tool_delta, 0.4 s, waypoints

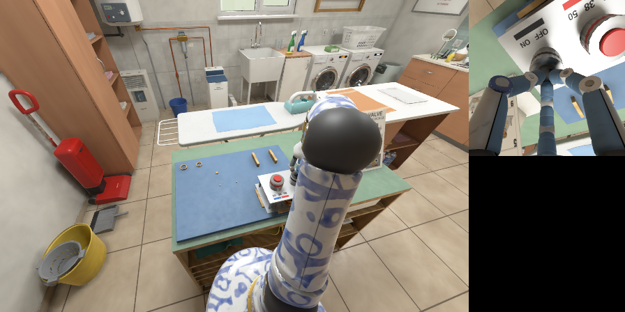R 261 531 477, 0 100 0, -72 0 70, 7, tips 0 -12 146, 10 6 146, -10 6 146. Base. Camera 685, 0 68 73, 100 0 0

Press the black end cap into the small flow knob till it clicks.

R500500493500500500500t500499500i500500500m499501500 B500500500
